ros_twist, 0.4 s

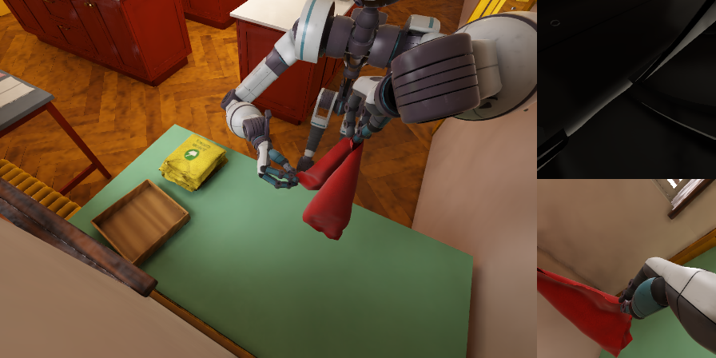R 668 -62 311, 19 97 -14, 98 -19 1, 0, tips 21 49 154, 31 62 155, 5 59 154. L 688 62 585, -7 -4 -100, 88 46 -8, 0, tips 19 -47 154, 31 -60 154, 6 -61 155. Base. Camera 1140 15 974, -54 -19 -82, -36 93 2

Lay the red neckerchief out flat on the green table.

right_twist: {linear: {x: -0.006, y: -0.070, z: 0.055}, angular: {x: -0.41, y: 0.07, z: 0.03}}
right_gripper: {position: 0.000}
right_thumb: {thumb_x: 0.000, thumb_y: 0.000, thumb_z: 0.000}
right_index: {index_x: 0.000, index_y: 0.000, index_z: 0.000}
right_middle: {middle_x: 0.000, middle_y: 0.000, middle_z: 0.000}
left_twist: {linear: {x: 0.003, y: 0.004, z: -0.007}, angular: {x: 0.00, y: 0.02, z: 0.11}}
left_gripper: {position: 0.000}
left_thumb: {thumb_x: 0.000, thumb_y: 0.000, thumb_z: 0.000}
left_index: {index_x: 0.000, index_y: 0.000, index_z: 0.000}
left_middle: {middle_x: 0.000, middle_y: 0.000, middle_z: 0.000}
cmd_vel: {linear: {x: 0.000, y: 0.000}, angular: {z: 0.000}}
